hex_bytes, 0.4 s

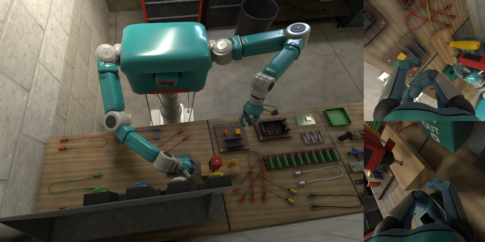R 75 940 169, 67 74 -1, -74 67 2, 0, tips 0 22 80, 15 0 123, 0 -7 98, -15 0 123. L 313 797 351, -7 89 -44, 22 -42 -88, 0, tips 0 -22 80, 15 0 123, 0 7 98, -15 0 123. Base. Camera 1860, 1 91 42, 100 -1 0

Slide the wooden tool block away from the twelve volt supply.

7ED8168A1800800800FFF800800800800800800800800800800800800800800800800800800FFF800800800800800800800800800800800800800800800
